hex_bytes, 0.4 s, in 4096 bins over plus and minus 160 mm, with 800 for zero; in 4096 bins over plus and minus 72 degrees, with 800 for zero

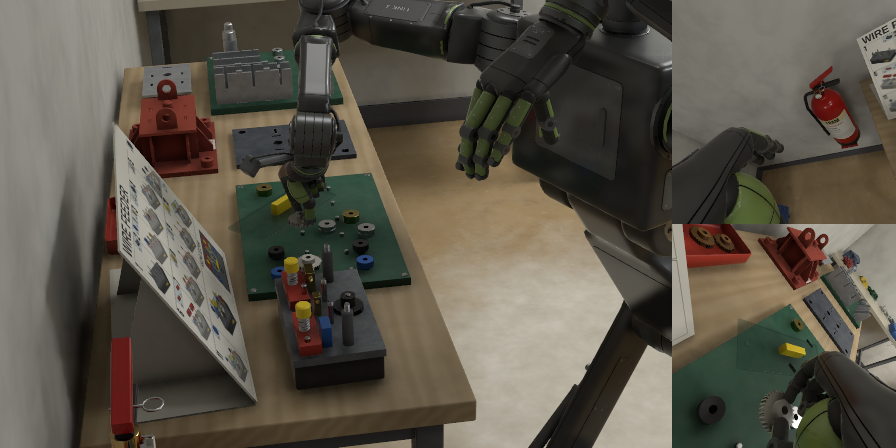R -87 844 1594, 13 99 5, -36 1 93, 7, tips 18 31 106, 18 62 108, 7 44 68, -10 40 60, -21 40 54. L 168 487 1067, 0 100 0, 85 0 53, 96, tips 15 12 123, 21 -106 124, 4 -106 125, -13 -107 122, -28 -104 102. Base. Camera 1766, -2 47 88, 100 4 0

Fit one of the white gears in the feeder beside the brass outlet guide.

81B5714D18107FF84BFFF8008008008008008008008017E180180C7E37FA80C7E38068037FE800800800000800800800800800800800800800800800800800800800800800800
